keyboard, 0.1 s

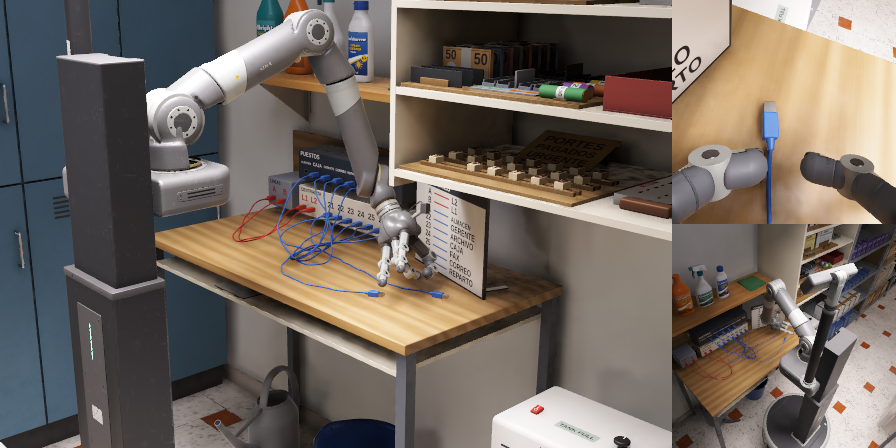R 206 701 1994, 42 72 -55, -62 -21 -75, 22, tips 0 -24 158, 30 125 157, 0 22 160, -30 125 157. Camera 1544, 0 27 96, 100 0 0

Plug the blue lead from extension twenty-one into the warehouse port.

> d4 s3 e2 l1
